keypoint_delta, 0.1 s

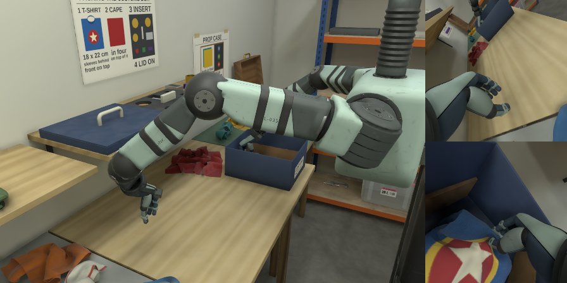R 158 646 1344, 15 99 -9, -86 17 47, 0, tips 13 35 103, 18 47 105, 3 48 105, -10 43 103. L -175 532 747, -2 100 -9, -23 -9 -97, 30, tips 13 -18 104, 17 -61 106, 4 -61 105, -11 -61 103. Base. Camera 693, 0 39 92, 100 0 0

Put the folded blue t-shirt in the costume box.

R501500499498502502498501502t502517493i499489496m500494497r500500500 L500500500500500500500500500t500500500i500500500 B500500500
